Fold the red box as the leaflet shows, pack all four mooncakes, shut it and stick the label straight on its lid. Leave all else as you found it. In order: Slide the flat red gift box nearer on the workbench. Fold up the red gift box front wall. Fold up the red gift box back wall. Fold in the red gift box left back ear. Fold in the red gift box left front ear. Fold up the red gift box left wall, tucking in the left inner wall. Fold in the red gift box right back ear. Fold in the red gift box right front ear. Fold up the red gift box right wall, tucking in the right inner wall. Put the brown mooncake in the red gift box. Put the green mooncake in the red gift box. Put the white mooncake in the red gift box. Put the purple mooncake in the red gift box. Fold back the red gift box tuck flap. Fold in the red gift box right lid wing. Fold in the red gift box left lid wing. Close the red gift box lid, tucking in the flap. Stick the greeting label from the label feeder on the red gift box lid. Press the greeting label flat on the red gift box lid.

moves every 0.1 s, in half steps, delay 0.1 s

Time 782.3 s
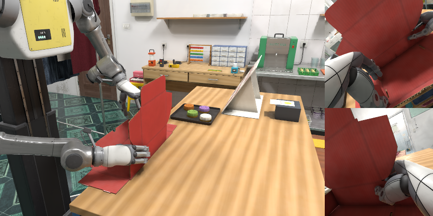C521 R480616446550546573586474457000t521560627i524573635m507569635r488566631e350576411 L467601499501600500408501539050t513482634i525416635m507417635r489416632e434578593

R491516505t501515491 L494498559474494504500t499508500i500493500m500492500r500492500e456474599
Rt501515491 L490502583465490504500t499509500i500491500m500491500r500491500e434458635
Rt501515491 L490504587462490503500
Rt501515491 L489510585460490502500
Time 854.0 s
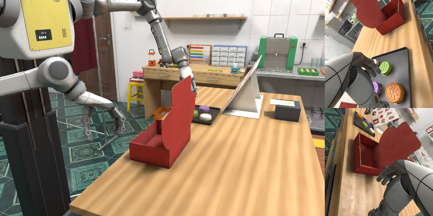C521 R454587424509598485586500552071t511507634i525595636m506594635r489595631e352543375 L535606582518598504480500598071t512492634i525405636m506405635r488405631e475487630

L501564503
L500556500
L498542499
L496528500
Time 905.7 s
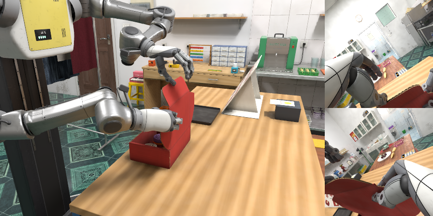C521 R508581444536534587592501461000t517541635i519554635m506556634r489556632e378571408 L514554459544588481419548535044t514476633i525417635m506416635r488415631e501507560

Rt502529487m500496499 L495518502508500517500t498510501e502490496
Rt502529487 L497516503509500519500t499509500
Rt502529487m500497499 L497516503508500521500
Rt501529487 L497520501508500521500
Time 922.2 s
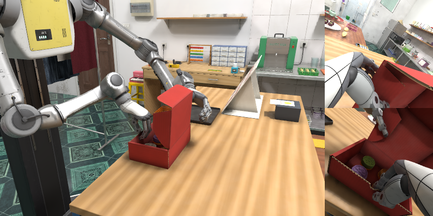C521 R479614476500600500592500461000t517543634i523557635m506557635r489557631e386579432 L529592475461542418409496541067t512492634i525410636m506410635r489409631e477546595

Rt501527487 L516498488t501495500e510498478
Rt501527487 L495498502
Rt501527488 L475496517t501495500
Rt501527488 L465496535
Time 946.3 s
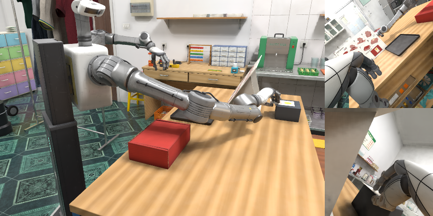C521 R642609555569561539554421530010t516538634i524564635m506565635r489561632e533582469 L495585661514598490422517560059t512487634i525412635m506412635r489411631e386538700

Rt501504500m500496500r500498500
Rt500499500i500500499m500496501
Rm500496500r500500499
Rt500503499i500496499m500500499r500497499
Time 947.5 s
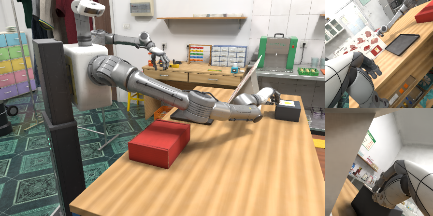C521 R642609555569561539553421530000t517543634i525559635m506560634r489559632e533582469 L495585661514598489422517560059t513487634i525412635m506412635r489411631e387538700

Rt500508497i498493497
Rt500508497m500498499
R495498502t500508497
R495494502t500508498
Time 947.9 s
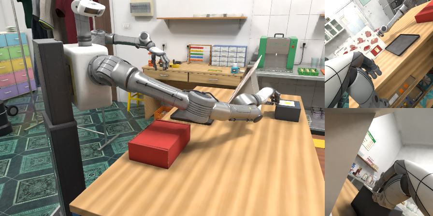C521 R642609555569561539553421530000t517543633i524559635m506560634r489559632e533582469 L495585661514598489422517560059t513487634i525412635m506412635r489411631e386538700

R495488502t500508498e505492504
R496478500t500508498e507484503
R498466499t500508497m500499500
R503458499t500508497
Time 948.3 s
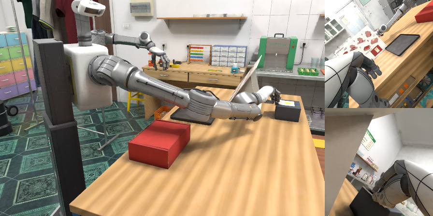C521 R642606555569561539553421530000t517543634i524557635m506558634r489557631e533580468 L495585661514598490422517560059t512487634i525412635m506412635r489411631e386538700

R508454497t499508497
R514450493t499505498i500496499r500499500
R518448488t499505499
R521448487t499505498
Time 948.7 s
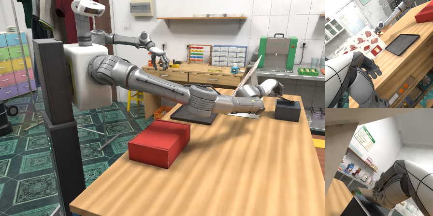C521 R644597554569562539554421530000t518544633i525557635m506558634r489557631e534576468 L495585661514598490422517560059t512487634i525412635m506412635r489411631e386538700

R514442493t499506498
R508444497t499506498i499495498
R501460498t499506498
Rt499506498
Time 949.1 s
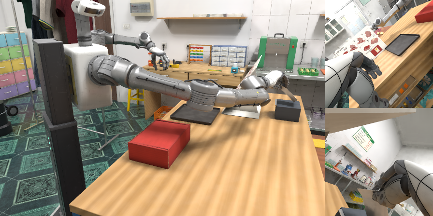C521 R648586553569561539554421530000t517544634i525557635m506558634r489557631e535570468 L495585661514598490422517560059t513487634i525412635m506412635r489411631e386538700

Rt499507498
R497498501t499507498
Rt498507498
Rt498506498r500498499 B497498494
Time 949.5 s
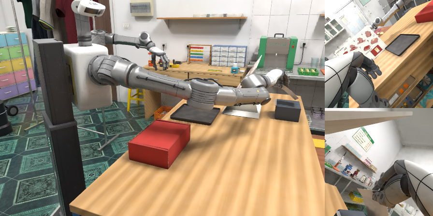C521 R648586553569561539554421530000t517544634i525557635m506558634r489557631e535569468 L495585661514598490422517560059t513487634i525412635m506412635r489411631e386538700

Rt498506498 B491495484
Rt498506498 B483491472
Rt498507498r500499500 B476488460
Rt498507498 B470485449
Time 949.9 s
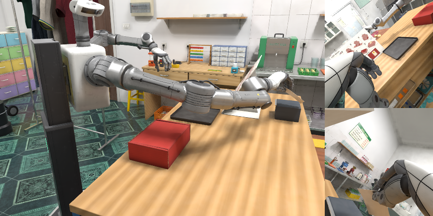C521 R646586534571562534555421527000t517544634i525557635m506558634r489556631e530569458 L499585651513598488426518565059t512487634i525412635m506412635r489411631e391538696

Rt498507498 B465482440
Rt498507498r500498499 B461480433
Rt498507498m500499500 B458479427
Rt498507498 B455478423
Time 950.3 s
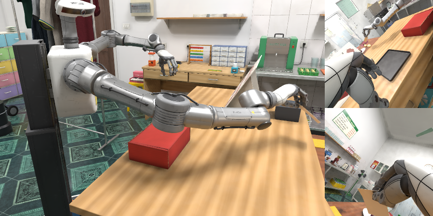C521 R630586474576562521559421516000t517544634i525557635m506558634r489557632e505569423 L508585615511598486439517577059t512487634i525412635m506412635r489411631e409538682

Rt498507497i499494498 B453477421
Rt498507497 B452477420
Rt498507498 B454478421
Rt498507498 B456479424
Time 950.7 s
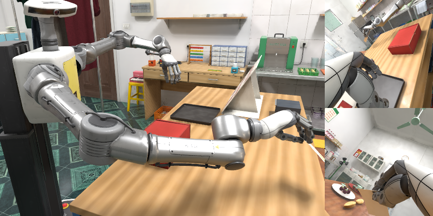C521 R595586403579561503561421502000t517544634i525556635m506558634r489556631e462569384 L509585569507599484459517589059t513487634i525412635m506412635r489411631e428538658

Rt498508498 B460480431
Rt498508497 B464482438
Rt498508497 B469484446
Rt497508497m500499500 B475487456
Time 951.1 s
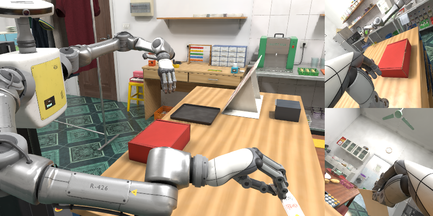C521 R554586352578561487561421490000t517544634i525556635m506558634r489556631e418569358 L502585531504599483477517596059t513487634i525412635m506412635r489411631e441538633

Rt497508497 B481490468
Rt497509497i498494498 B488494480
Rt497509497i498493498 B495497491
Rt497509497m500499499r500499500
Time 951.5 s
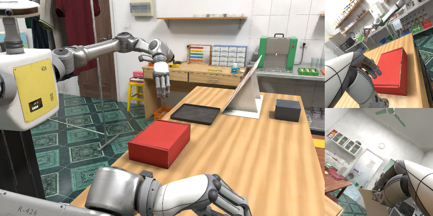C521 R533586333577561481559421485000t517544634i524556635m506557635r489556631e394570349 L496585516503599483485517597059t513487634i525412635m506412635r489411631e445538620

Rt497510497i499493497
Rt497510496
Rt497510496
Rt497510497r500498499
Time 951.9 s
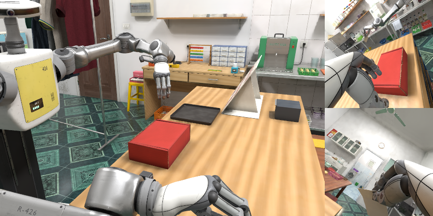C521 R533586333576561481560421485000t517544634i524556635m506557634r489557632e393569349 L497585516503598483485517597059t512487634i525412635m506412635r489411631e445538619

Rt497510497
Rt497510497
Rt497510497
Rt497510497m500498500
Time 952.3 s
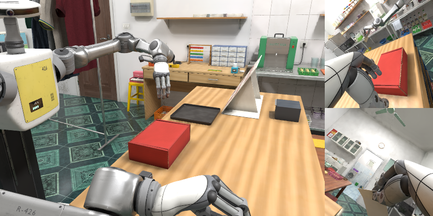C521 R533586333576561481560421485000t517544634i524556635m506557634r489556632e393569349 L497585516503598483485517597059t512487634i525412635m506412635r489411631e445538619

Rt497510497
R499496508t497510496
R503494528501496498500t497510496r500499500
R511492564503492497500t496510496
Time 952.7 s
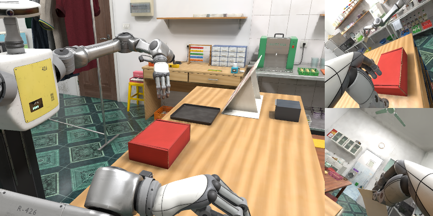C521 R533586334577561481560421485000t517544634i524556635m507557635r489556632e393569349 L497585516503598483485517597059t512487634i525412635m506412635r489411631e445538619

R518488608507486494500t496510497
R519482650508480492500t496510497r500498499e529500513
R512480687510476491500t496510497e528500515
R498476713514474489500t496510497e538502519
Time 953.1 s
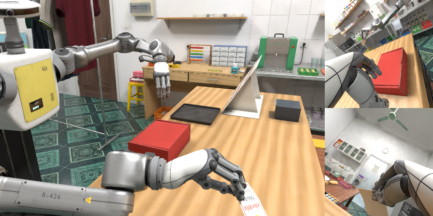C521 R537583359581559493558419488000t517544634i524556635m507557635r489556632e396569350 L497585516503598483485517597059t513487634i525412635m506412635r489411631e445538619

R478474733516472488500t496510496r500499500e540508522
R455470740518472488500t496510496e538512523
R431468741520472489500t496510496e544520530
R410468729520472489500t496510497m500498499r500498499e543522532
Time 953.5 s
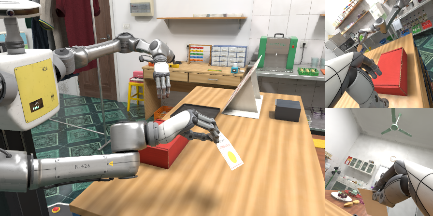C521 R532578409584551516553416488000t517544634i524556635m507557635r488556632e403569353 L497585516503598483485517597059t513487634i525412635m506412635r489411631e445538619

R392468710521474492500t496510497e542526534
R381470681521476492500t496510497e538524532
R379474650518478493500t496510496e533524530
R389478617518482495500t496510496r500499500e529524528
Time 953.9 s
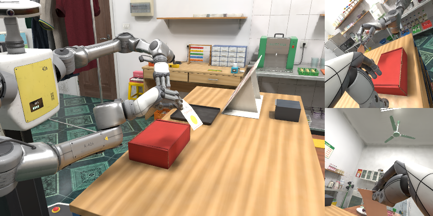C521 R509571452583542537550415485000t517544635i524556635m507557635r488556632e411573360 L497585516503598483485517597059t513487634i525412635m506412635r489411631e445538619

R408482584515486496500t496510496e523522523
R435488554510488498500t496510497e513514515
R465494526t496510497e506506507
R486496507t496510497r500498499
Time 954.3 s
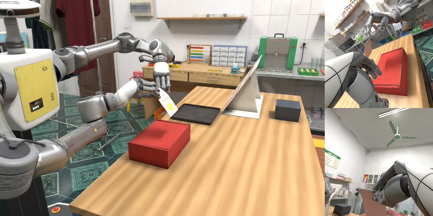C521 R492568468580537548550415482000t517543634i524556635m507557635r488556632e416577365 L497585516503598483485518597059t513487634i525412635m506412635r489411631e445538619

Rt496510496
R498498499501500498500t496510496m499498498
Rt496510496
Rt496510497e497516503
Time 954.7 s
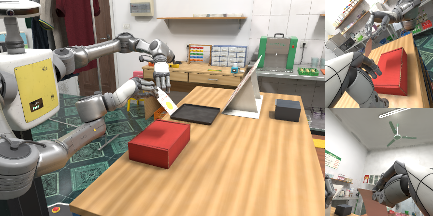C521 R491568469580536548550415482000t517543634i524556635m506556634r488556632e416577365 L497585516503598483485518597059t512487634i525412635m506412635r489411631e445538619

Rt496510497r500499500e485554509
Rt496510497m500499500e475592517
Rt496510496e470606528
Rt496510496e470608539
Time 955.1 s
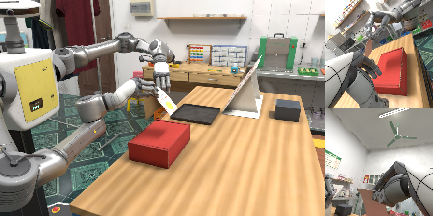C521 R491568469579537548550415482000t517543634i524556635m506557634r488556632e414587367 L497585516503598483485518597059t513487634i525412635m506412635r489411631e445538619

Rt496510496r501498499e470608548
Rt496510496e469606556
Rt496510496e469598565
Rt496510496r500499500e477570551
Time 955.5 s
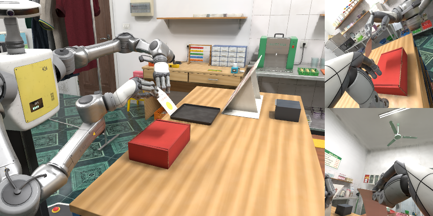C521 R491568469579537548550415482000t517543634i524556635m506556634r489555632e407609376 L497585516503598483485518597059t512487634i525412635m506412635r489411631e445538619

Rt496511496
Rt496511497
Rt496510497
Rt496510497r500498499
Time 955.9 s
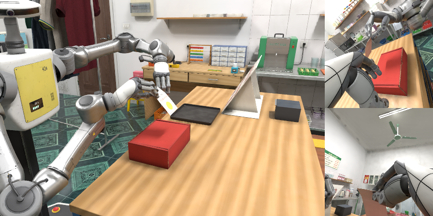C521 R491568469580536548550415482000t517543634i524556635m506556634r489556632e405617382 L497585516503598483485518597059t512487634i525412635m506412635r489411631e445538619

R496504498t496510496 L500500496
R499536497t496510496 L513506480504508502500
R500570496500502500500t496510496 L528512462508516506500
R503582493t496510497r500499500 L536516453509518508500
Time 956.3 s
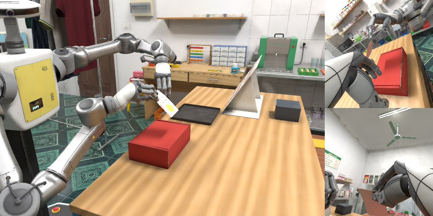C521 R491573469580536548550415482000t517543634i524556635m506556634r489555632e402620383 L499586514501599484489516598059t512487634i525412635m506412635r489411631e447539617

R501574492502502501500t496511497e445548522 L537516451510518507500
R497560497t496511497i499494498e457534518 L536516453510518507500
R496546500t496510496r500498499e465528515 L534516454510518507500
R493538501t496510496e471524516 L536516453510518507500
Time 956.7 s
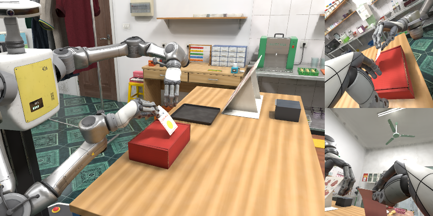C521 R492588468580536547550415481000t517544634i525556635m506557634r489556632e391630388 L507590504493599492502508600059t512487634i525412635m506412635r489411631e460542602

R489534504t496510496e472520514 L537516451511518505500
R484530506t496510496e472520514 L535518450511518505500
R482524507t496510496e474518515 L533514455509516504500
R482522505t496510496e477516512 L518508473505510502500
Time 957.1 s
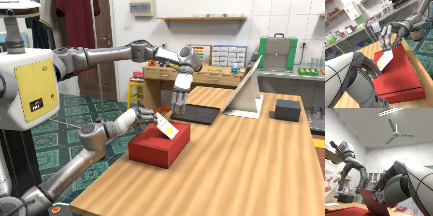C521 R490595469580536547550415481000t517543634i525556635m506556634r489555632e385635391 L515594494487599500515502599059t512487634i525412635m506412635r489411631e469545583

R487516505t496511496r500499500e483510508 L505500489
R491508505t496511496e491506505
Rt496511496e499502502
Rt496511496r500498499
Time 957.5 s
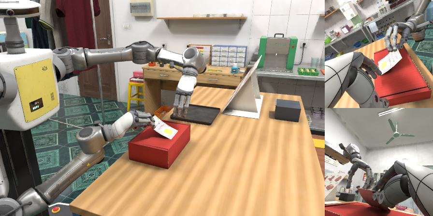C521 R487598470580536547550415481000t517543634i525556635m506556634r489555632e380638393 L516595492486599502518500598059t512487634i525412635m506412635r489411631e472546575

Rt496511496
Rt496511496
Rt496511496 L497498501
Rt496511496r500499500
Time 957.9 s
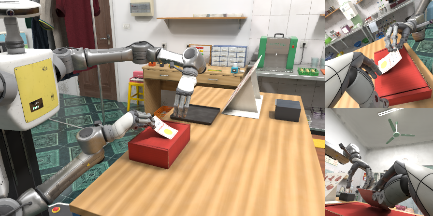C521 R488599470580536547550415481000t517543634i525556635m506556634r489555632e380638393 L517595492486599502518500598059t512487634i525412635m506412635r489411631e471546575

R496496498t496511496
Rt496511496
Rt496511496r500498499
Rt496511496
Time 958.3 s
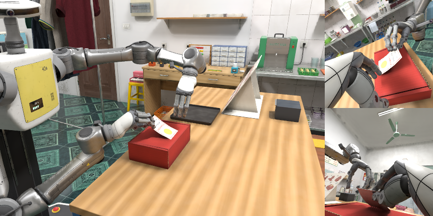C521 R487598469580536547550415481000t517543634i525556635m506556634r489555633e380637393 L517595492487599502518500598059t512487634i525412635m506412635r489411631e471546575

Rt496511496
R497504501t496511496 L491498492
R497510503t496511496 L476500476504504500500
R495516502t496511496 L463502464507506499500
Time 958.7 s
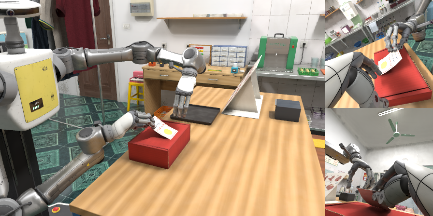C521 R487599470580537547550415481000t517543634i525556635m506556634r489555632e380638393 L516595491486599503518500598059t512487634i525412635m506412635r489411631e472546575

R493518501t496511496e487510510 L459504460507506499500
R493514501t496511496e488508508 L460510461505506498500
R495512502t496511496e490506507 L463516464505506498500
R497508503t496511496e495504507 L472516475504506500500
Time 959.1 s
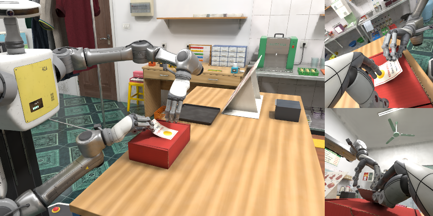C521 R486602470580536547550415481000t517543634i525556635m506556634r489555632e377640395 L508597483488599508523495597059t512487634i525412635m506412635r489411631e472545571

Rt496511496e498502504 L486508487
Rt496511496
Rt496511496
Rt496511496
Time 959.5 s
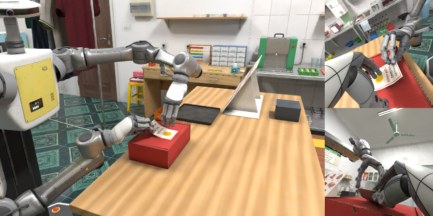C521 R486603470580536547550415481000t517543634i525556635m506556634r489555632e376640396 L506599481488599510525493597059t512487634i525412635m506412635r489411631e473545569

Rt496511496 L495508496499500497500
Rt496511496i499493497 L490526487499500493500
Rt496511496 L489536484499500493500
Rt496511496 L494528493
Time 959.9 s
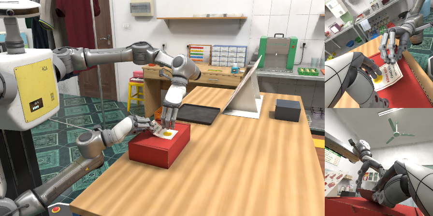C521 R486603470580536547550415481000t517543634i525555635m506556634r489555632e376640396 L505603479491599510525493597059t512487634i525412635m506412635r489411631e473546569

Rt496511496 L496518498
Rt496511496 L497514501
Rt498505499i499497499r500499500 L497512501
Rt500501500i500501500m500501500r500501500 Li500498500
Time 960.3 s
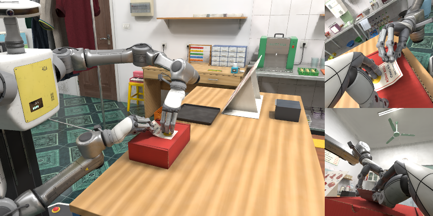C521 R486604470580537547550415481000t517543634i525555635m506556634r489555632e376640396 L505606478491599509524494597058t512487634i525413635m506412635r489411631e473548569

Rt500500499 Lm500498501
Rt500500499i500501500 Li500498501
Rt500500499i500501500m500502500r500501500 Li500497501
Rt500499500i500502500r500502500 Lm500497501
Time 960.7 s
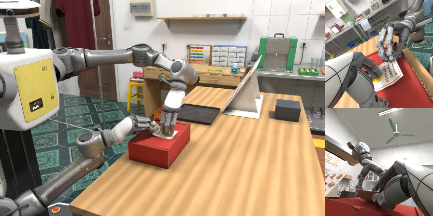C521 R486604470580537547550415481000t517540634i525556635m506557634r489556632e376640396 L505606478491599508525494597058t512487634i525413635m507412635r489411631e473549569

Rt499497500i500506500m500505500r500506500
Rt499494500i500509501m500507501r500508499
Rt499494499m500507501r500508499
Rt499495499r500506500 Li501498500m500497502
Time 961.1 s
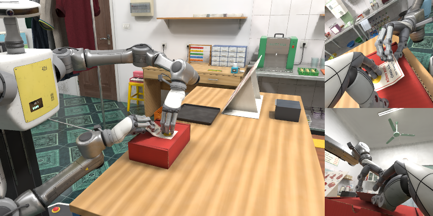C521 R486603470580536547550415481013t516535635i525564635m506564634r489562631e376640396 L505606478492599508524494597059t512487634i525411636m507412635r489411631e473549569

hold
Lm499496502
Rt500501500 Li500499499
Rt500502500m501500500
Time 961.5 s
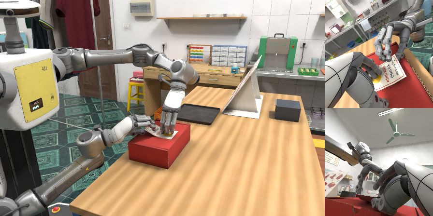C521 R486603471580536547550415481019t515531634i525566636m506566635r489567632e376640396 L505606478492599508524494597059t512487634i525410636m507412635r489411631e473549569

Rt500503500
Li500501500m500495502
R496500500t500502500
R490498502
